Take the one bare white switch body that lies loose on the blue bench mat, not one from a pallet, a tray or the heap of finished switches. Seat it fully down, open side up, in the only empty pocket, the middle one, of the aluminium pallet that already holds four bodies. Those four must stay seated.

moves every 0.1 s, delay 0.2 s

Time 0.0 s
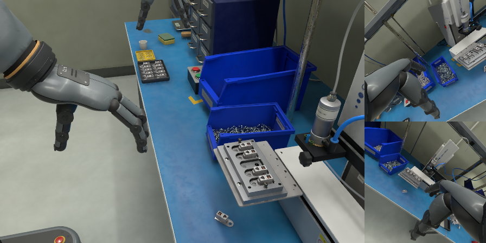C536 R472571346501600500598499522096t517487622i529606624m506607625r482607621e383573299 L491564450500600500402500478096t517513622i529394623m506393625r482393621e409536513

hold
Rm500498500
Rm500481499r501490501
Rm500456486r504458495
Ri500499500m500444464r505437468
Rm500457457r504447448
Rm500480468r501475453
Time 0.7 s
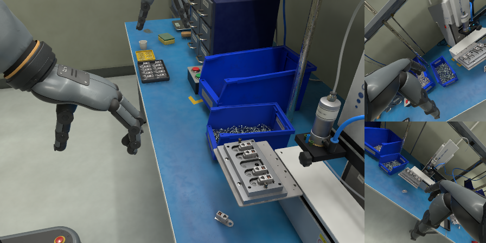C536 R472571346501600500598499522076t517487622i529605624m506554601r487552604e383573299 L491564450500600500402500478096t517513622i529394623m506393625r482393621e409536513

hold
Rm500499494
Ri500499501m500500495r500500497
R503505502499499499500t500506502i499489502
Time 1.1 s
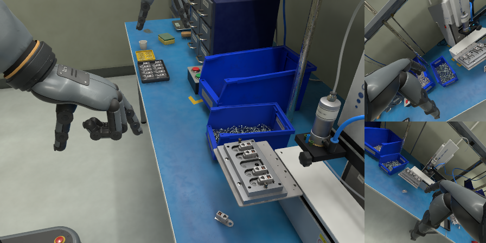C536 R472571346501600500598499522071t517487622i529605624m506543579r487540568e383573299 L491564450500600500402500478096t517513622i529394623m506393625r482393621e408536513

R507513506498498498500t500511502i498483502
R515527512495496495500t500512501i499486500
R524541518492494492500t500512500i499491499
R529551522491492491500t500510500i499491500
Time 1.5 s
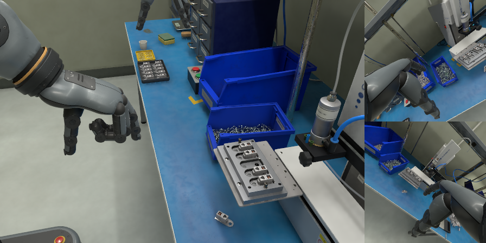C536 R475577348505600496597497525053t517497624i527590625m506544575r487540567e383573299 L491564450500600500402500478096t517513622i529394623m506393625r482393621e409536513

R532556524490491490500t500512500i499488500
R533558525490491489500t500513500i500495500
R533558525490490488500t500510500i500495500
R533558525490490488500t500502500i500494500
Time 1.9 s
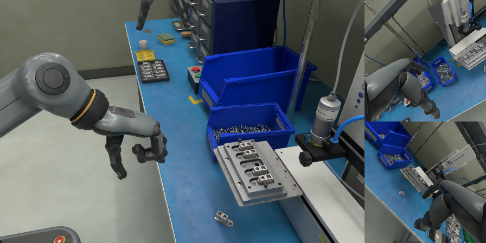C536 R492604359521596481591488539032t517513624i526579625m506544575r487540567e389575301 L491564450500600500402500478096t517513622i529394623m506393625r482393621e409536513

R532558526490491489500t501513498i499481496m500500498r500501498
R532558526490491489500t500501500i500499500m500500501r500501500
R532559526490490488500t500506499i500497499m500501500
R530557524490491489500t499496501i501510502m500500501r500500501
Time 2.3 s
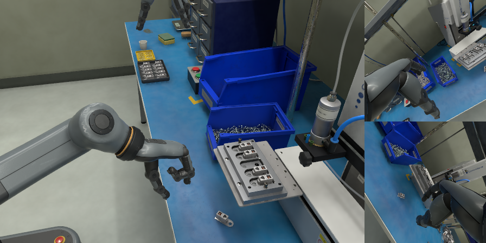C536 R505625368536588471584482552018t517521623i525566623m506544574r487541565e397589312 L491564450500600500402500478096t517513622i529394623m506393625r482393621e409536513

R528553520492492491500
R524546515495494493500
R519539509497496495500
R513529505498497496500
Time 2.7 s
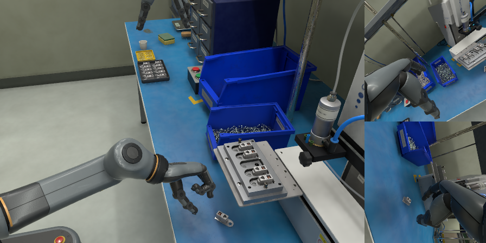C536 R519650376551579465574480564026t517517624i526576625m506544575r487541566e402602328 L491564450500600500402500478096t517513622i529394623m506393625r482393621e409536513

R508520503
R504511501
hold
hold
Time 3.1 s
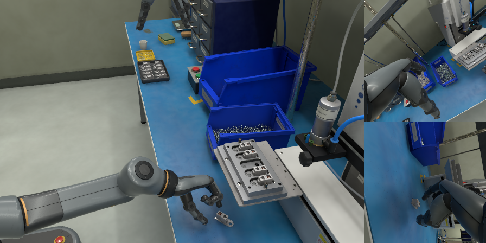C536 R522657377554577465573479565027t517517624i526576625m506544575r487541566e403606335 L491564450500600500402500478096t517513622i529394623m506393625r482393621e409536513

R500500500
Rt500503500i500499500
R503500501i500497500
R506501501t501513498i499489498m500500499r500500499
R511503503t500503500i500497500m500500501r500499500
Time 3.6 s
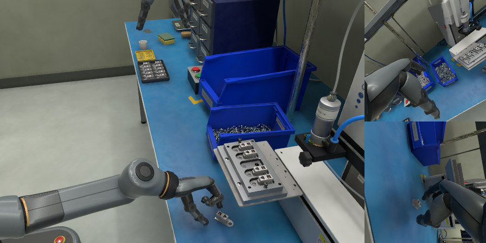C536 R523657378554577465573478565023t517519624i526574625m506544575r487541566e404607336 L491564450500600500402500478096t517513622i529394623m506393625r482393621e409536513

R515505505t501507499i500493499m500500499
R515506505t500497501i500502501m500500501
R512508503t500497500
R508508502
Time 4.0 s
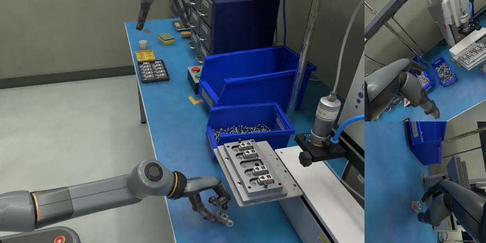C536 R529659379554577465573479565014t517526623i525568624m506544575r487540566e408606341 L491564450500600500402500478096t517513622i529394623m506393625r482393621e409536513

R504507501500500499500
R501505500
hold
R500500500
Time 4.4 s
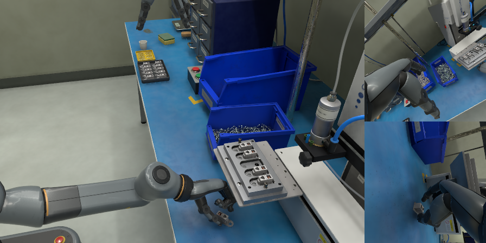C536 R531662380554576465572478565019t517522623i526570625m506544575r487540566e409607346 L491564450500600500402500478096t517513622i529394623m506393625r482393621e409536513

hold
Rt500501500i500499500
R499499501t500505500i500494500
R498498501
Rt500505500i500494500
Rt500504500i500494500
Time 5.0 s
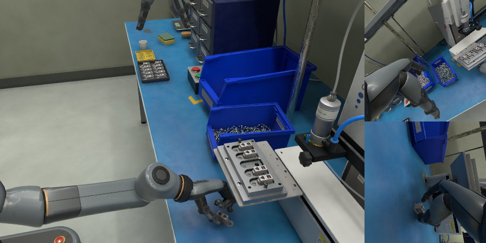C536 R531662380555576465572478565012t517526623i525565625m506544575r487540566e409607346 L491564450500600500402500478096t517513622i529394623m506393625r482393621e409536513

Rt500503500i500494500
Rt500503500i500494500
Rt500504500i500494500
Rt500504500i500494500
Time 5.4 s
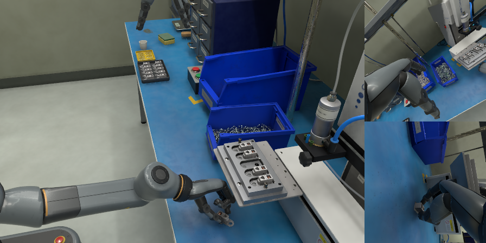C536 R531662380555576465572478565006t517529624i525559625m506544575r487540566e409607345 L491564450500600500402500478096t517513622i529394623m506393625r482393621e409536513

R498499499t500501500i500497499
R496497499t501506498i500492497m500500498r500500499
R491496498500505500500t501512496i499487494m500500497r500500497
R485494498500512500500t502517495i499485493e490506499
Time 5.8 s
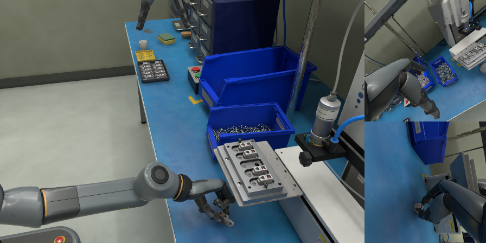C536 R529661379554576465573478565004t517530624i524556625m506544574r487540566e408607344 L491564450500600500402500478096t517513622i529394623m506393625r482393621e409536513

R480494497499522500500m500500497r500500497e487511508
R476494495499531500500i499486494m500500497r500500497
R476496495500539501500t505516495m500500497r500500497
R482498496499543501500m500500497r500500497
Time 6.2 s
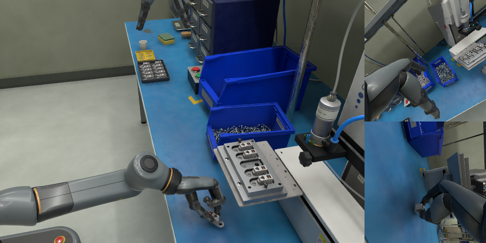C536 R521660377541576451589478540002t514531623i524555624m506544571r487540562e403612348 L491564450500600500402500478096t517513622i529394623m506393625r482393621e409536513

R490501498499544501500
R497503500499543500500i499485494m500500497r500501497
R501504502498537501500e541467553
R501504501498526501500t505515496m500500497e536465542
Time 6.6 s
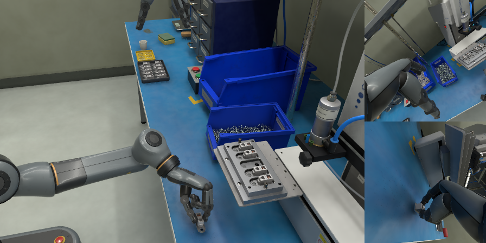C536 R514660375503577437595479479002t515532623i524556625m506544568r487540559e411610370 L491564450500600500402500478096t517513622i529394623m506393625r482393621e409536513

R501502499499516500500i499484493m500500497r500501499
R499502499
R499502500
R500502500500500500500m500501499r500501499
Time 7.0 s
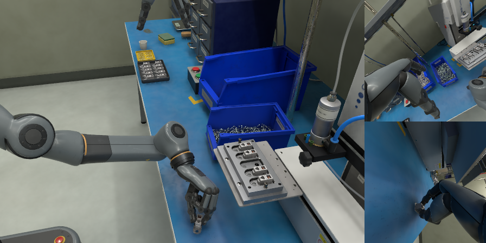C536 R514662376486576437587479455002t516531623i524556625m506544564r487542557e421599383 L491564450500600500402500478096t517513622i529394623m506393625r482393621e409536513

hold
L500500501
R500499500
hold
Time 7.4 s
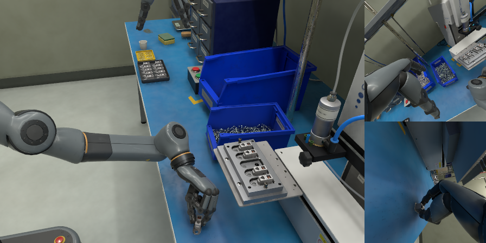C536 R514662376486576437587479455003t516531623i524556625m506545563r486543556e421599384 L491564450500600500402500478096t517513622i529394623m506393625r482393621e409536513

hold
R499501500t502508498i499492497
R500502500t501500500i500499500
Rt500499500i500501500
